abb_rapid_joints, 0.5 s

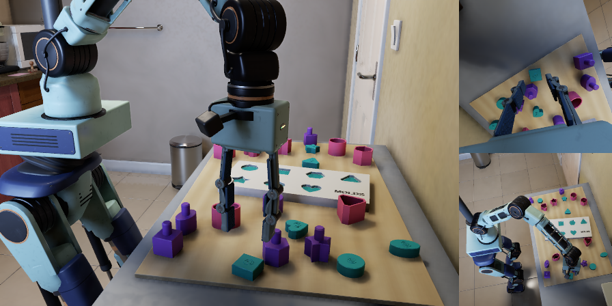R joints 16 48 -29 80 24 59 56, 512 -331 960, -1 -1 -100, -97 26 1, 53. Torso joints 399. Base. Camera 592 -857 1251, -19 93 -33, 98 20 -1
MoveAbsJ [16.2,47.7,-28.7,79.7,23.5,58.6,55.9], vmax, fine, tool0;
g_MoveTo 53.5;
Set_torso [399.3];
Set_base [0.0,0.0,0.0];

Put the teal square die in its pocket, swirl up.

MoveAbsJ [15.8,49.8,-29.0,80.4,25.3,56.2,60.1], vmax, fine, tool0;
Set_base [-0.1,0.0,0.0];
